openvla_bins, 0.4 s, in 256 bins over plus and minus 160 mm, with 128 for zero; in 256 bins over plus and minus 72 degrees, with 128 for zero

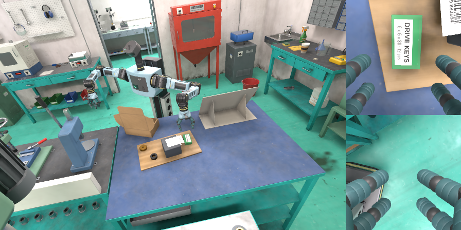R -719 -80 1660, 6 89 45, -93 -11 35, 30, tips 18 -23 131, 19 22 131, -19 23 131, -19 -23 131. L 94 84 1271, 15 89 43, -98 17 -3, 68, tips 18 42 131, 19 -42 131, -19 -42 132, -19 42 132. Base. Camera 936, -13 -80 -58

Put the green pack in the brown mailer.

128 128 128 128 128 128 67 128 128 128 128 128 128 128 128 128 128 128 128 127 145 137 128 129 129 156 128 128 128 128 128 128 128 128 128 128 128 128 128 128 128
